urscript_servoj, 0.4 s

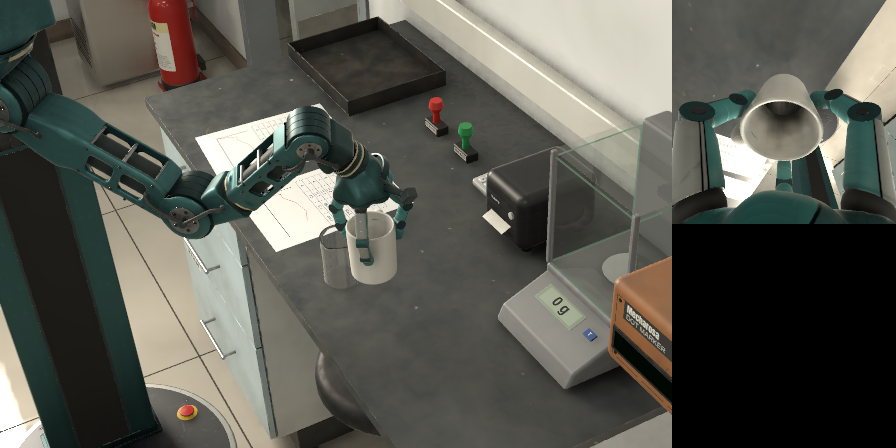R joints -48 52 83 24 -97 152, 431 453 181, 4 5 -100, -8 -100 -5, 71, tips 0 -45 152, 37 21 152, -39 22 152. Torso joints 600. Camera 1718 -141 1278, -74 31 -60, 44 90 -8
servoj([-0.8323, 0.9002, 1.4460, 0.4131, -1.6857, 2.6605])
rq_move(132)
set_thumb([0.000, -0.045, 0.152])
set_index([0.037, 0.021, 0.152])
set_middle([-0.039, 0.022, 0.152])
set_torso([0.600])

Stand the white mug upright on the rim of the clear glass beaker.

servoj([-0.9760, 0.8248, 1.7136, 0.3707, -1.8496, 2.7936])
rq_move(157)
set_thumb([0.000, -0.031, 0.149])
set_index([0.015, 0.010, 0.146])
set_middle([-0.016, 0.010, 0.145])
